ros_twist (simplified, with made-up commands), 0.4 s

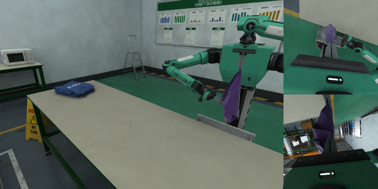R 458 3 1001, 3 95 -31, -100 4 0, 2. L 504 69 1268, 0 -2 -100, 13 -99 2, 2. Base. Camera 1565 293 1459, -68 -64 -37, -69 73 0

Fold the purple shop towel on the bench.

right_twist: {linear: {x: -0.005, y: -0.056, z: 0.050}, angular: {x: -0.48, y: 0.02, z: 0.01}}
right_gripper: {position: 0.003}
left_twist: {linear: {x: -0.022, y: 0.042, z: -0.039}, angular: {x: -0.18, y: -0.02, z: -0.18}}
left_gripper: {position: 0.000}
cmd_vel: {linear: {x: 0.000, y: 0.000}, angular: {z: 0.000}}
